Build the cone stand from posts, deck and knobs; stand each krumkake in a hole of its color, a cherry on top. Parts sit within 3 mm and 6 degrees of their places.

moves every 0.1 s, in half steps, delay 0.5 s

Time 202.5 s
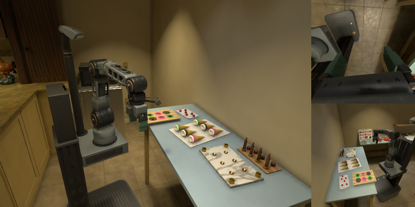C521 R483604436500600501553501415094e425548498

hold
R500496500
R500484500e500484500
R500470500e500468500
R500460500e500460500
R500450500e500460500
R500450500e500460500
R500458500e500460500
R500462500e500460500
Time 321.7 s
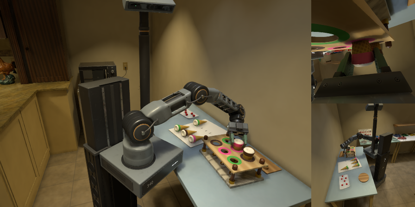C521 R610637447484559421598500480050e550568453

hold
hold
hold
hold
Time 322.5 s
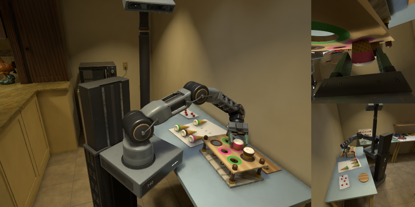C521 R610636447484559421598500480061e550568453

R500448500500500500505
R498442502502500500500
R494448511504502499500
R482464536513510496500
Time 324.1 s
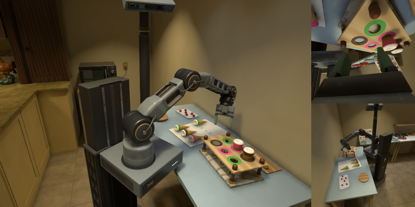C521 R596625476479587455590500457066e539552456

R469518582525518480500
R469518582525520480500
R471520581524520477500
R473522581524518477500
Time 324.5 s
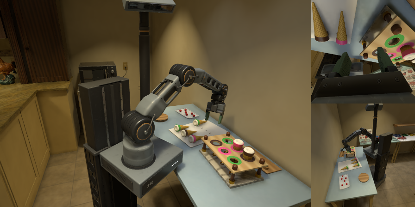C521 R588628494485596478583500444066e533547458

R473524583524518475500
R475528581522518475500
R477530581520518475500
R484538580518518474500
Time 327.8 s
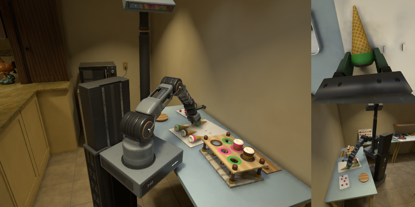C521 R580663552537590522552500414051e524568483

hold
hold
R500476500
R499448494500498502500
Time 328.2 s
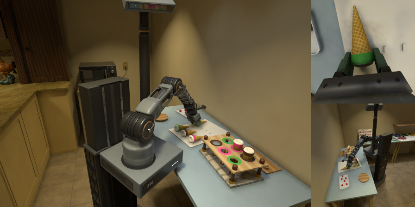C521 R580663552537590522552500414050e524569483

R500428476495492505500
R504418458492486511500
R507420440489482517500
R507430426485478518500
R506442420483476520500
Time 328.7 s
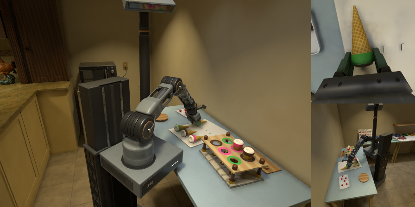C521 R580661552537590522552500414050e524567482

R507450418481476519500
R509456416481476519500
R509460414481474519500
R509464414479474517500
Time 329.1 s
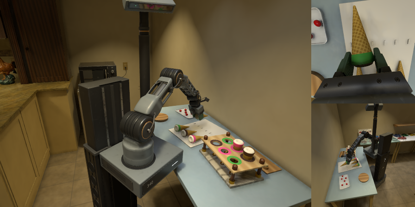C521 R581645543528594521560500420050e523554474

R509468414477476515500
R509470414476476514500
R511472415476474514500
R511474415476474512500
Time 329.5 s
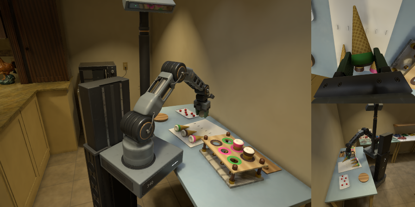C521 R582633526512599512573500432050e525545464

R511474413476476510500
R511476413474476510500
R511478413474474510500
R513480413474474508500
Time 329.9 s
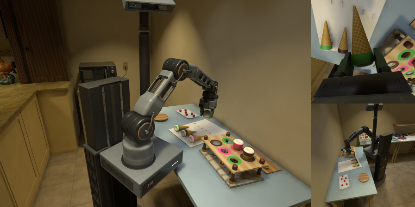C521 R584625507499600497585500447050e526541458

R513480413473476506500
R513482413473476504500
R513482415473474504500
R515482413471474504500
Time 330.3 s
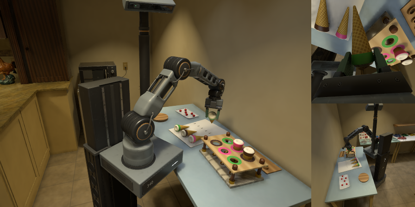C521 R586620489492597479594500465050e527539453

R515484413471474502500
R515486415472474500500
R515488415472476498500
R517490416472476498500
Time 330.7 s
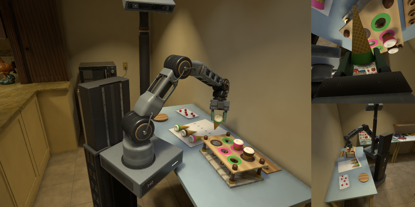C521 R589615470493591460599500483050e527536448

R517494416472474496500
R517498416475474494500
R516502422475476494500
R513510439481480495500
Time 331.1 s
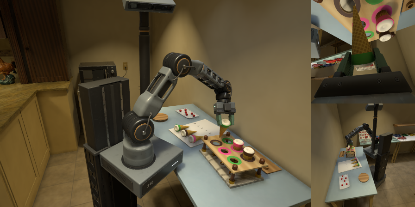C521 R592612451502581442600500503050e525533444

R510518459486486496500
R505514479
hold
hold
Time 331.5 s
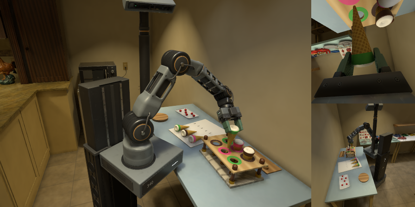C521 R596611433516568429598500522050e523530439

hold
R500522502498500500500
R498544502
R498556502
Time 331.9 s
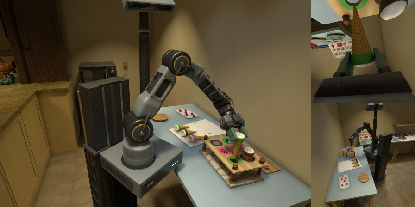C521 R598613423526560424595500532050e524530437

R500560502
R500562502
R500556500
R500542500
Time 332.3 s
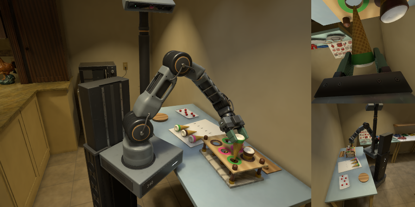C521 R598617423526559424595500532050e525531437

R500528500
R500520500
R500514500
R500508500
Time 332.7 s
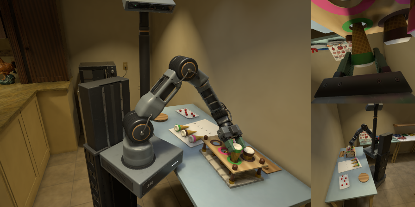C521 R598630423526559423595500532050e531537440

hold
hold
hold
R498500500500500500511
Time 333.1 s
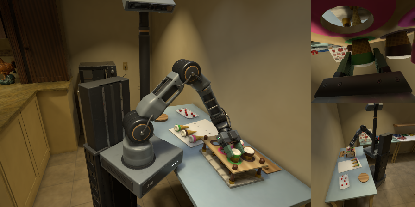C521 R598636423526559423595500532050e535540442

hold
hold
hold
hold
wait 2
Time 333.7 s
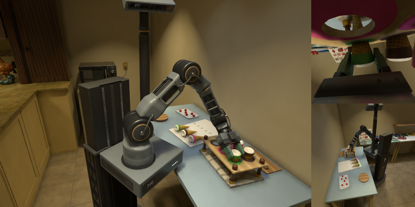C521 R598637423526559423595500532050e536541442

hold
R500474498
R500452498502502500500
R499452492510510502500
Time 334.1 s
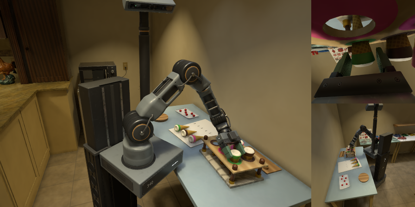C521 R598637423526559423595500532061e536541442

R502464484517520505505
R505478481521526505500
R505488479523526506500
R505492481524526504500
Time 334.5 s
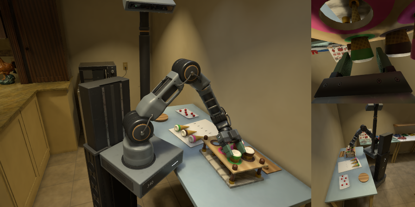C521 R598633423526559424595500532061e534540441

R505494481524528502500
R505496481524528500500
R505498481524526500500
R507498481525526498500
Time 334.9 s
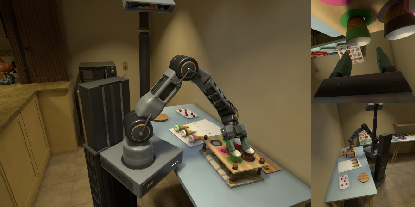C521 R598626420512570429599500517066e531536437

R507500481525528496500
R507500481525528496500
R507500483525526496500
R507500483523526493500
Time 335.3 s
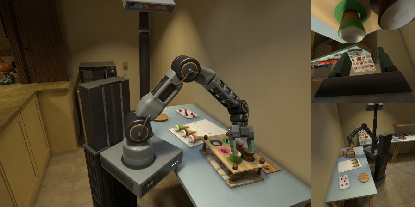C521 R600625416498582443600500496066e532535431

R509502483524528491500
R509502481524528490500
R509502481522526489500
R511500481520526487500
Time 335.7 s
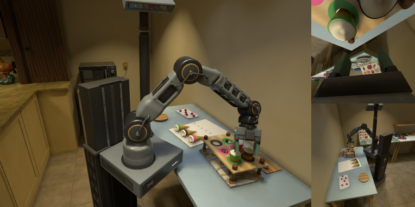C521 R601625412490591461597500475066e534536426

R511502483520528487500
R511502481521526485500
R511502481521526485500
R511502481519526485500
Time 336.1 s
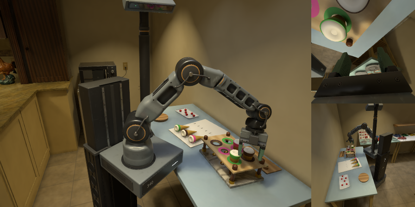C521 R603625408490598480589500455066e534536420

R511504481517528482500
R513504480517528480500
R513502480517526480500
R513504480515526480500
